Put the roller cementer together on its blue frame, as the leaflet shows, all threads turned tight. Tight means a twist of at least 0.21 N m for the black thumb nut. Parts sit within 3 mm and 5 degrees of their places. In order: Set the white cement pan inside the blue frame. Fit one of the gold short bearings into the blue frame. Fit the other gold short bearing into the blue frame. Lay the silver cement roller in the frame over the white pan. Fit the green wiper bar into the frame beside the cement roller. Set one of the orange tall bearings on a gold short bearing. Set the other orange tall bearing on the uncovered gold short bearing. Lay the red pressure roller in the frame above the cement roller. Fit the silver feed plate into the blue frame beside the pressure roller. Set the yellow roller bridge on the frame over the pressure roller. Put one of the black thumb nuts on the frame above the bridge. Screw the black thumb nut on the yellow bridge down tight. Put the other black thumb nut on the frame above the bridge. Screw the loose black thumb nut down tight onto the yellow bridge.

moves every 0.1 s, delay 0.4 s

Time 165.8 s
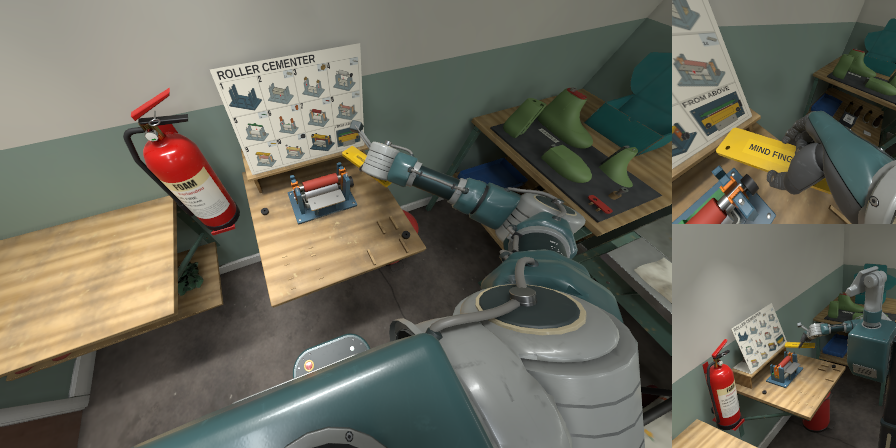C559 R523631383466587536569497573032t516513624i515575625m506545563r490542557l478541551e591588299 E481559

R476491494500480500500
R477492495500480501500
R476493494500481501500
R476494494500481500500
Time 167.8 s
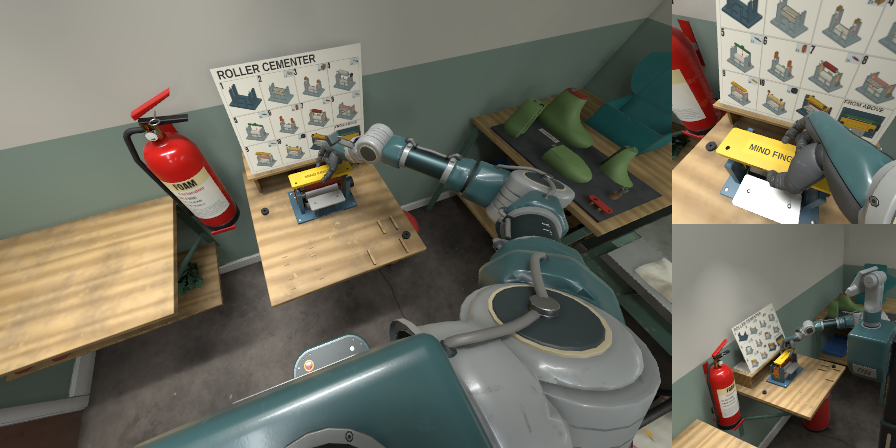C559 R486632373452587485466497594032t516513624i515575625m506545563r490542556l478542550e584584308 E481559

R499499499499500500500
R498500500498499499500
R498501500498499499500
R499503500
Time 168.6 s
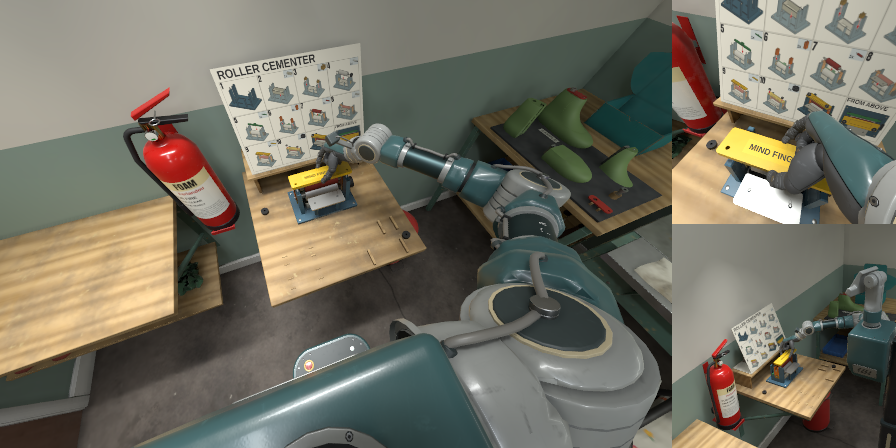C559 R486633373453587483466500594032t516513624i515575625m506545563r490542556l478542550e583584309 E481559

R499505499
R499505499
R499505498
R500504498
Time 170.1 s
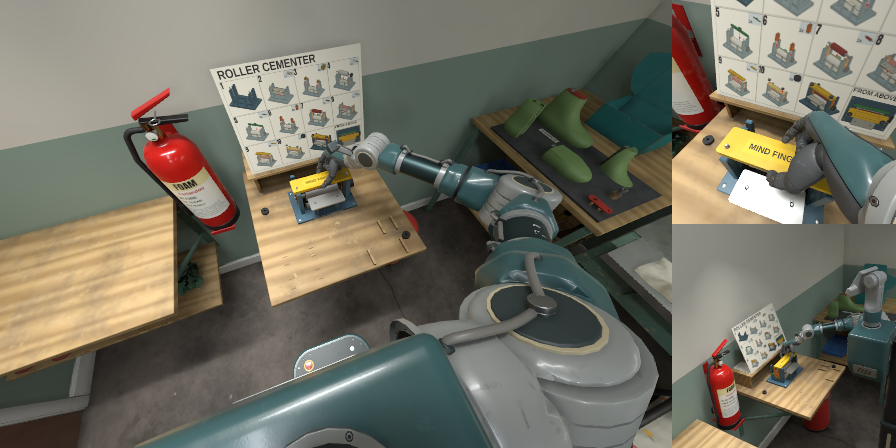C559 R486639374453587483466500594033t517512624i515576625m506545563r490542556l478542550e582587308 E481559

Rt499496500i500508500m500499504r500500503l501498502
Rt499499500i500506500m500499506r500499504l500498505
Rt498500500m500500506r500497504l500499504
Rm500500506r500499505l500499506
R499494499m500500505
R498483499m500499504r500500504l501499504
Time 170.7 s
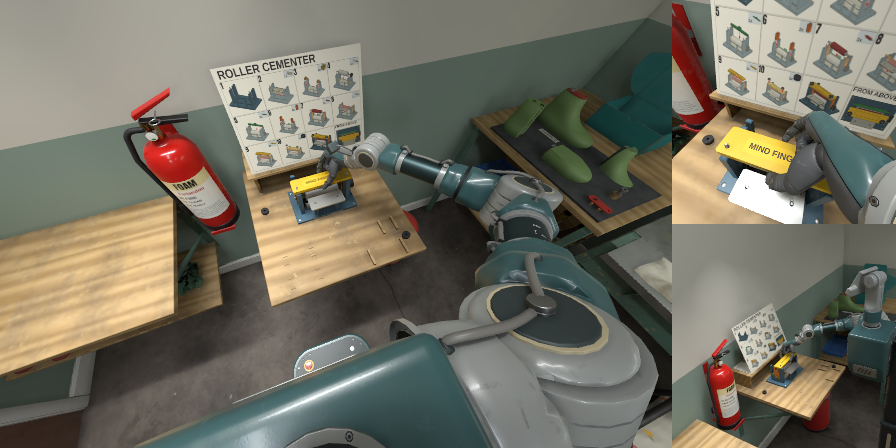C559 R486639374453587483466500594040t517508624i515582625m506544565r490542557l479541551e583587308 E481559

R498473499m500500503
R498469498r500500502
R498476498m500500501r500500502
R498487498
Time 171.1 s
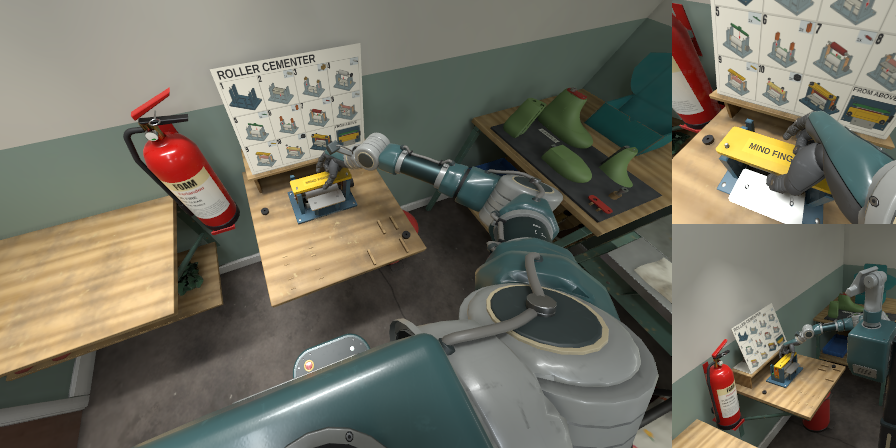C559 R486638374453587483466500594040t515509624i515584625m506544572r490541563l478539558e583586308 E481559

R499497498
hold
hold
Ri500502500
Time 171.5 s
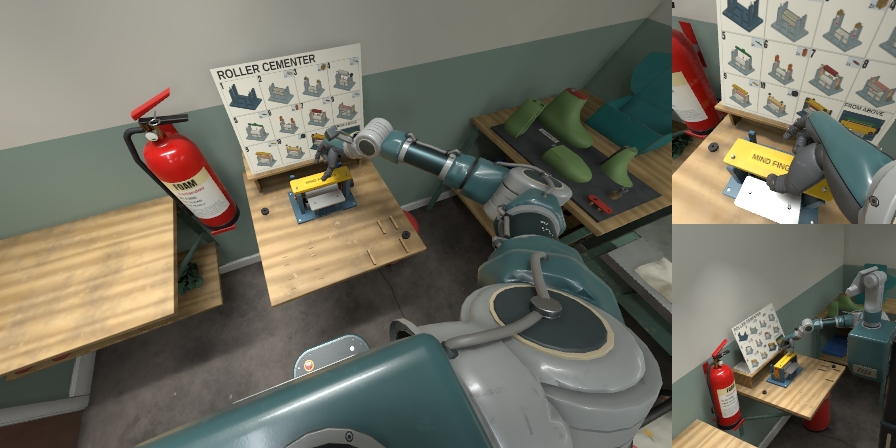C559 R485628374453587483466500594040t515509624i515584625m506544574r490540566l479539559e584583309 E481559

Rt500495501i502507501m499501511
Rt500488501i505514501m498510532
Rt500482499i506515500m499539547
Rt500484498i506514498m501559538
Ri505508498m502545520
Rm502526502
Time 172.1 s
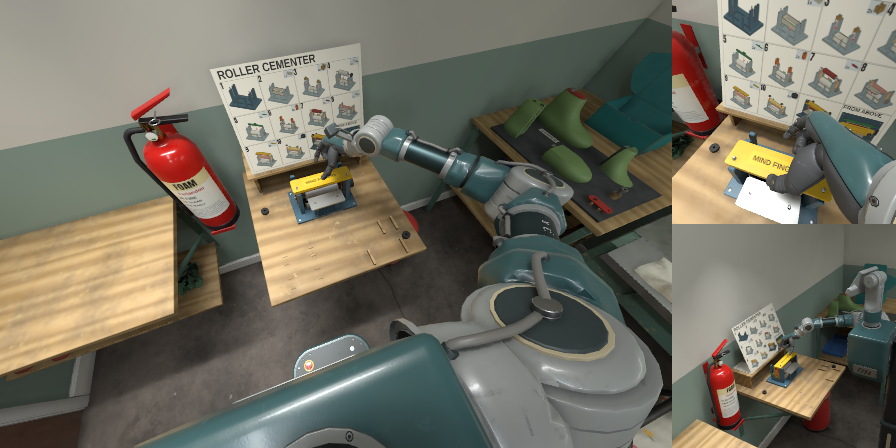C559 R485628373453587483466500594045t515506625i516589626m506543581r490540566l479539559e584583309 E481559

Rm500512500
Rm500508499
R499492499t500505501i500494501m500493500
R499479499t500510502i500489501m500489500
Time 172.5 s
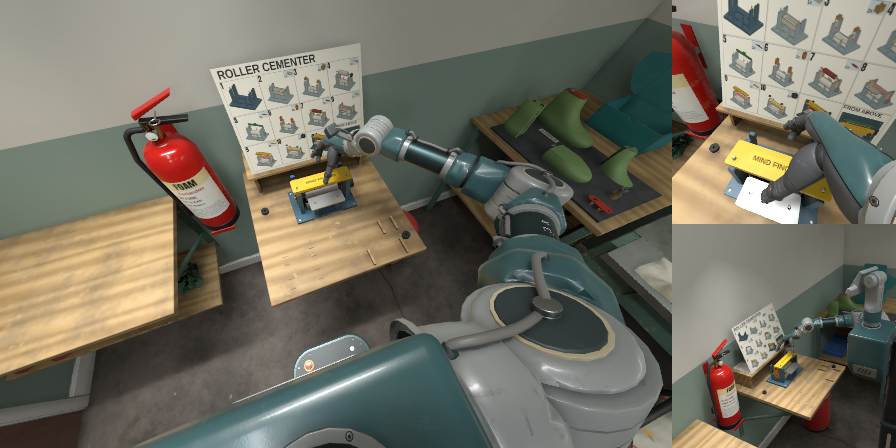C559 R485628373453587483466500594096t515488623i523605625m506597626r490540566l479539559e584583309 E481559

R495465498t500513501i500489500m500488500e501487505
R487457495t500513500m500489500e497484509
R474458492500498498500t500510500i500493499m500488500
R461464490502493495500t500510500i500489500m500488500
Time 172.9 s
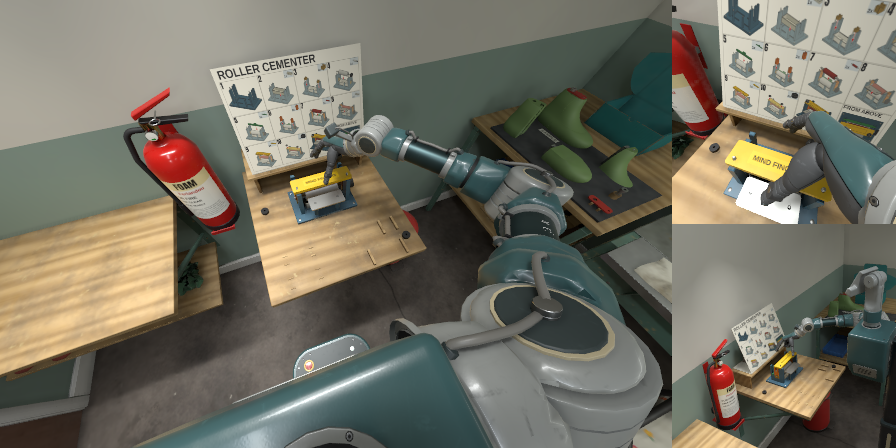C559 R485626374453587483466500594095t515491624i524601626m506600625r490540566l479539559e584582310 E481559

R450475488503489492500t500512500i500487500m500488500
R445486487505486489500t500510500i500488500m500489500
R444497486506485488500t500510500i500494500m500495500
R445506486507485489500t500502500i500495500m500496500
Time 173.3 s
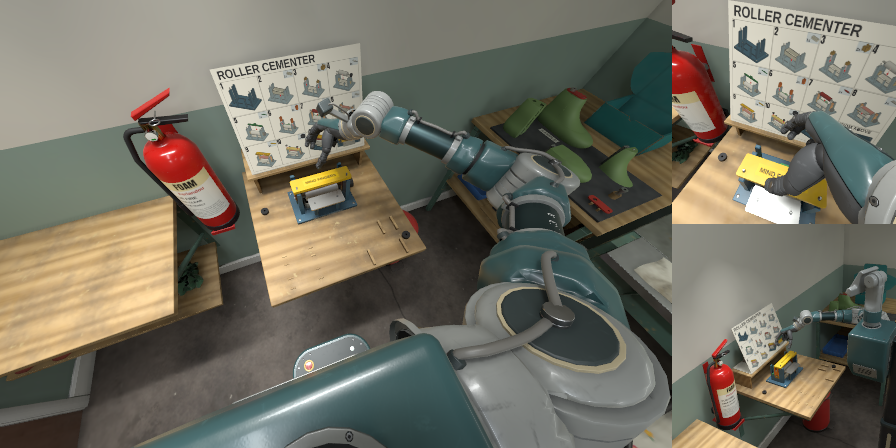C559 R479610372455587483464500593067t515506625i524589625m506586625r490540566l479539559e578577316 E481559

R448516486507485490500t500503500i500496500e452498514
R452525486508485490500t500500499i500499500
R458533488509486490500t500508499i499496500m500496499r500500498l500501499
R464540489509486491500t500501500i500499500m500499500r499500500l500501500
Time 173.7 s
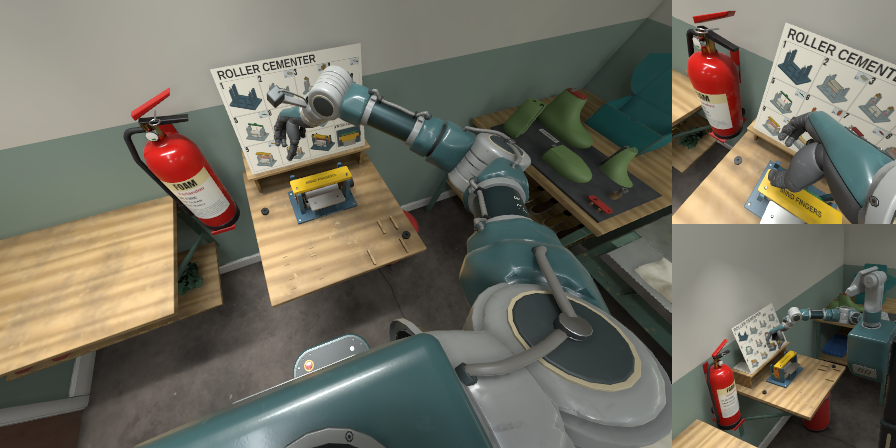C559 R458606367472594482447500585043t515518625i524576625m506574625r490540566l479539559e559575324 E481559

R471546491510486491500t500506499i500496499m500498499r500500499
R479551493510485492500t500499500i500501500m500502500r500500501l500500501
R487552495509488494500t500499500i500501500
R493551497505493497500e487518492
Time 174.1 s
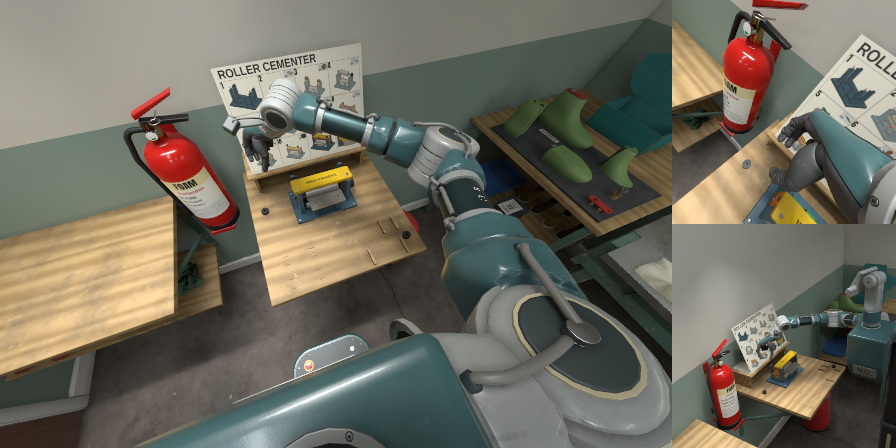C559 R441617363488599488431500572036t515521624i523573625m506571625r490540565l479539559e542577327 E481559

R497546497e491517492
R499539498501500500500
R500531499501500500500
R500522499
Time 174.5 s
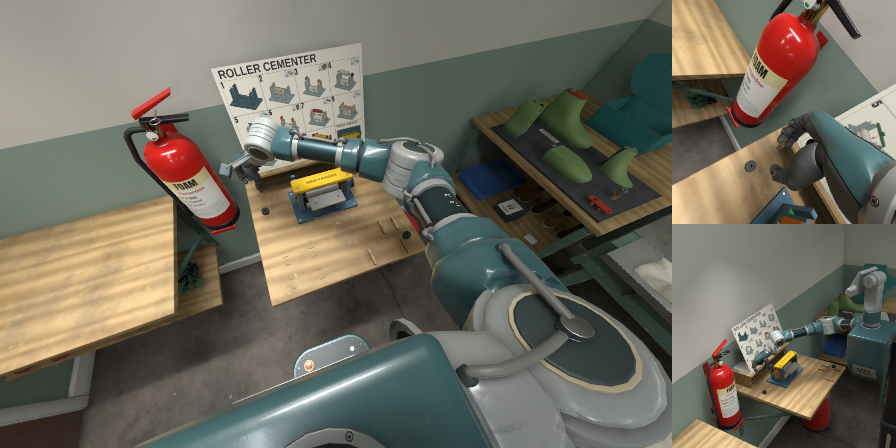C559 R434638361500600499418500558036t515522624i523572625m506572625r490540566l478539560e534584324 E481559

R500514499
hold
hold
hold
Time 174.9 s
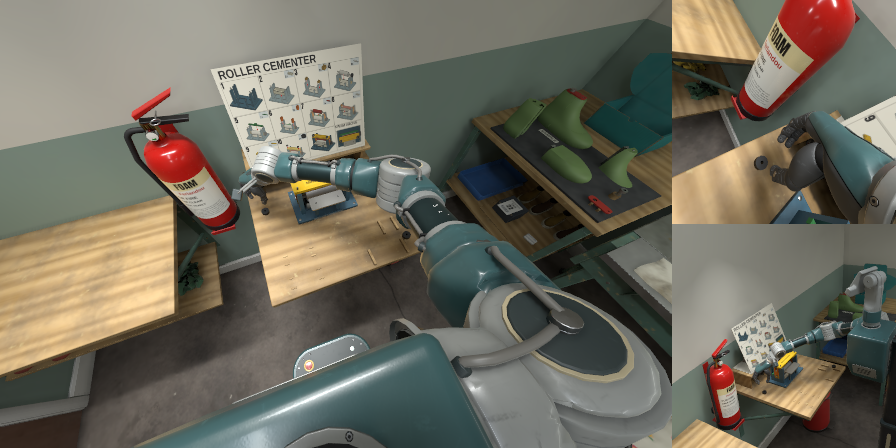C559 R434653361500600500418500557037t515521624i524573625m506573625r490540566l478539560e531590322 E481559

R500510499
R500521499500500499500
R500528498
R499525499
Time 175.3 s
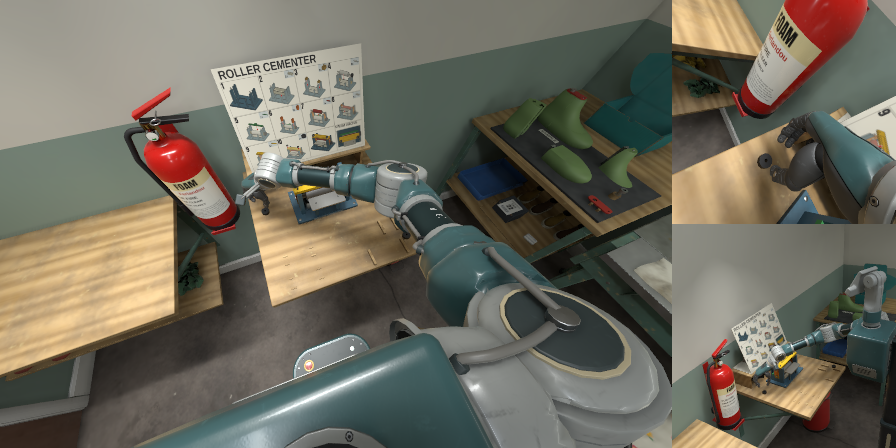C559 R433655361500600500418500557037t515521624i524573625m506573625r490540566l478539560e531591321 E481559

R500522499
R500516498
R500508499
hold
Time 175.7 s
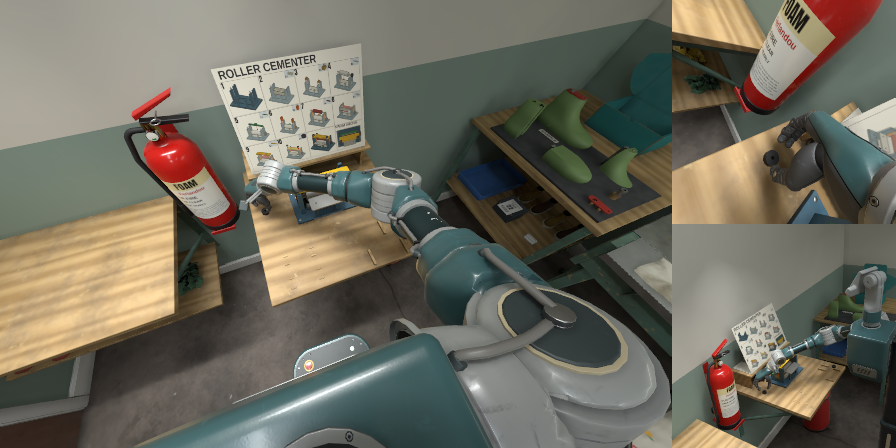C559 R434665361501600500418501557037t515521624i524573625m506573625r490540566l478539560e528595319 E481559

hold
hold
Rt500505500i500495500m500495500
Rt500511500i500489500m500490500
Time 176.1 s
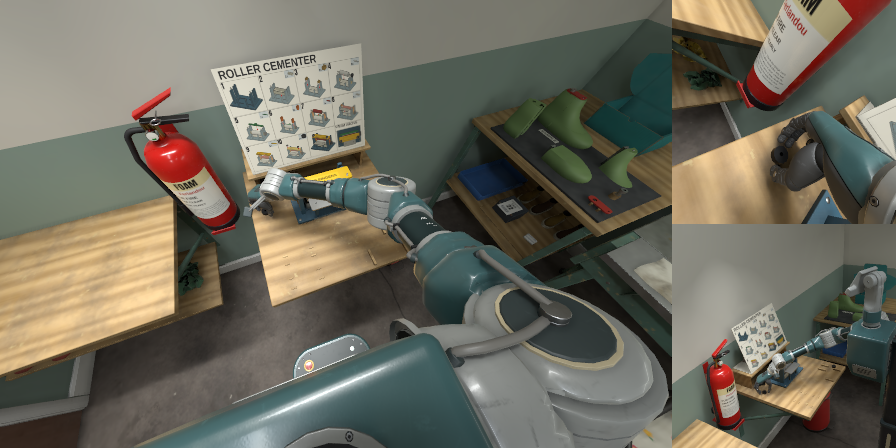C559 R434669361501600500418500557037t515521624i524573625m506573625r490540566l478539560e527597318 E481559

Rt500503500i500499500m500499500
Rt501507499i500497499m500497499r500500497l501500498
Rt500501500i500498500m500499500r500500499l501500500
Rt500505499i500495499m500496499r500500499l500500499
Rt500507498i499494499m500495499r500500497l500500497
Rt501508498i499496499l501500497
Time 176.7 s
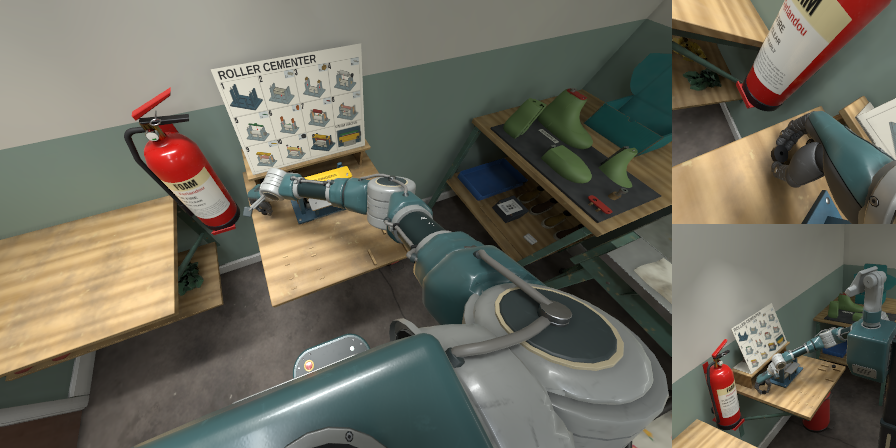C559 R434669361501600500418500557026t515527624i524567625m506568625r490540566l478539560e527597318 E481559

R500494498
R500483498i500496499r500500497l501501498e504491506
R501468499l500500498e509485510
R504456499r500500497l500500498e513481512
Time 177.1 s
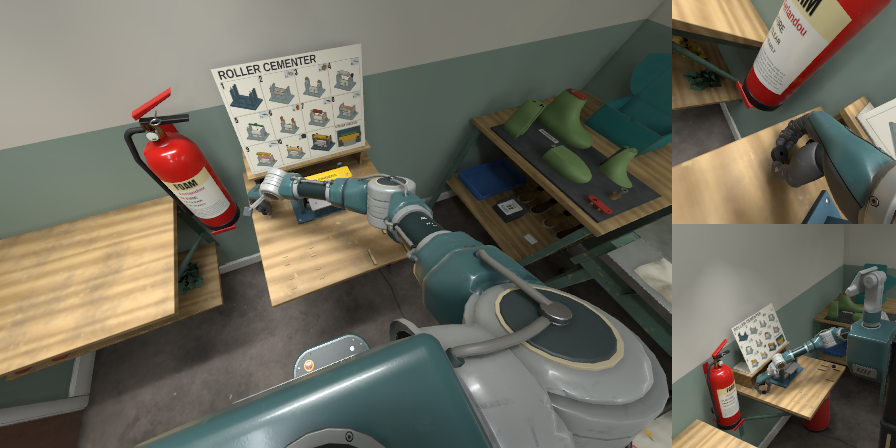C559 R434669361501600500418500557022t515529624i524565625m506565625r490540563l479539557e527597318 E481559

R509449499r500501497l500500498e519479512
R518447499e526477512
R528450500e534477510
R537455500r500501498l500501499
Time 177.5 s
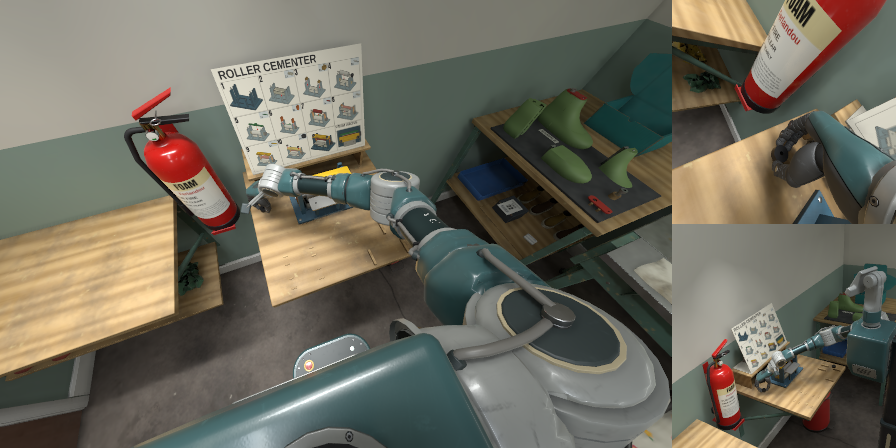C559 R434661361501600501418500557022t515529624i524565625m506565625r490540560l479540554e531592321 E481559

R542463500
R545471499
R544481499i499496499r499501499l500501499
R539490500500500500500
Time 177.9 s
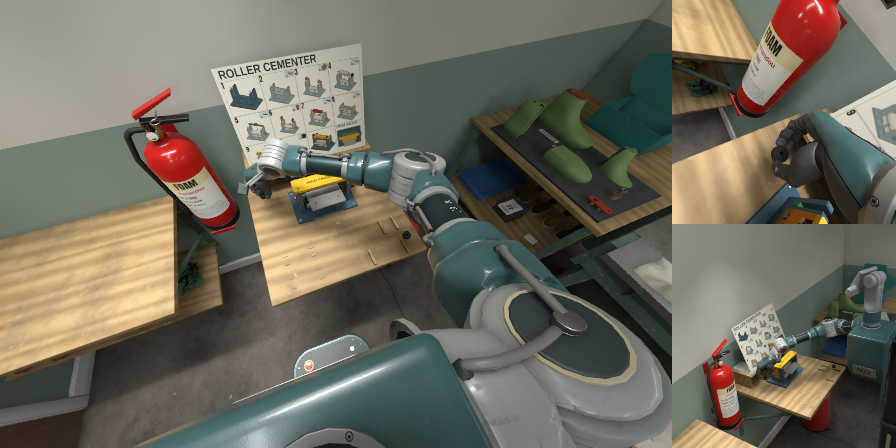C559 R443640362501600501418500557022t515529624i524565625m506565625r490541558l479540553e544583325 E481559

R529499499
R518506499
R508507499
hold
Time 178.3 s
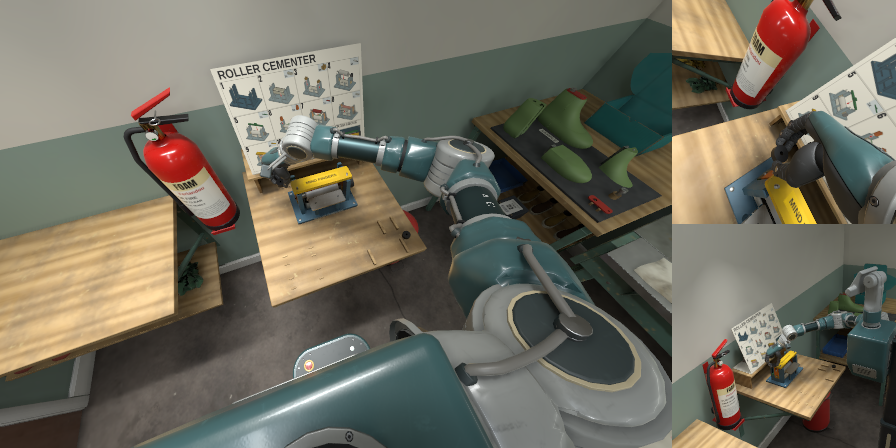C559 R460630362500600501418500557022t515529624i524565625m506565625r490542556l478541551e561578323 E481559

hold
hold
R500499498
R501500498
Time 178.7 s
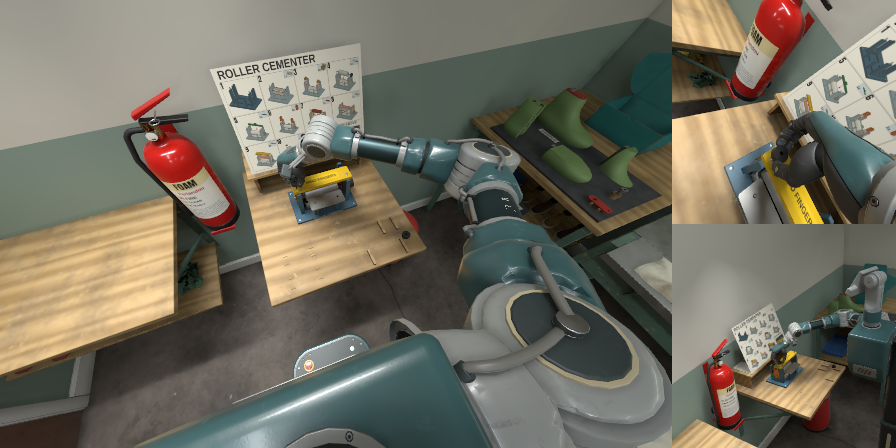C559 R467632362500600500418500557022t515529624i524565625m506565625r490542556l478542551e565579321 E481559

R501502498
R501504498
R500505498
R500505498
R499506498e499499501
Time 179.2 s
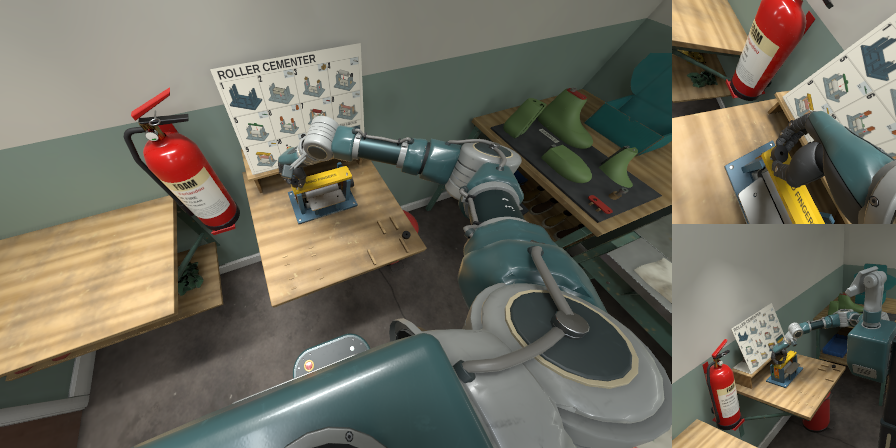C559 R467632362500600500418500557022t515529624i524565625m506565625r490542556l478542551e566579321 E481559

R499506498
R499505499t502507498r500501500
hold
hold
